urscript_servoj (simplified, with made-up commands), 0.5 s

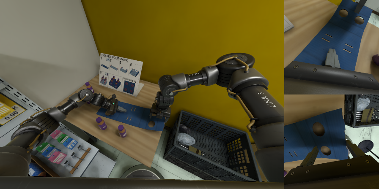R joints 94 14 -112 111 -67 -4 21, 445 -101 62, 1 3 -100, -29 -96 -3, 91. L joints 47 37 -54 83 -63 9 -150, 531 142 18, 3 -77 -63, -100 -2 -2, 0. Torso joints 784. Base. Head 1 47. Camera 127 -1 630, 69 1 -73, 2 -100 0
right: servoj([1.6392, 0.2500, -1.9615, 1.9305, -1.1665, -0.0775, 0.3717])
right: rq_move(44)
left: servoj([0.8121, 0.6456, -0.9363, 1.4524, -1.1064, 0.1576, -2.6172])
left: rq_move(255)
set_torso([0.784])
set_base([0.000, 0.000, 0.0000])
set_head([0.0177, 0.8167])

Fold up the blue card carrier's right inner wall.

right: servoj([1.7103, 0.2008, -1.9069, 1.9016, -1.1949, 0.0155, 0.4013])
right: rq_move(46)
left: servoj([0.8125, 0.6361, -0.9462, 1.4330, -1.1146, 0.1458, -2.6232])
left: rq_move(254)
set_torso([0.783])
